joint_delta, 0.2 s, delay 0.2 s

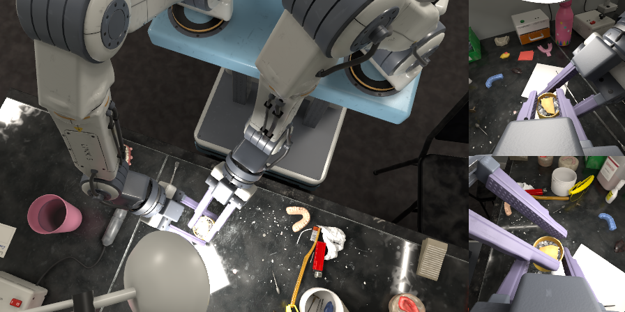R joints 2 44 116 -106 -46 28, 680 -29 104, 6 69 -72, 100 -9 0, 46. L joints -35 34 142 17 -48 -1, 684 -31 144, 75 -25 -61, -32 -95 0, 30. Torso joints 694. Camera 713 50 877, -25 -9 -96, -34 94 0

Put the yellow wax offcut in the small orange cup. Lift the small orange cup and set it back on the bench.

R507491528520506475494 L503492501499507497500
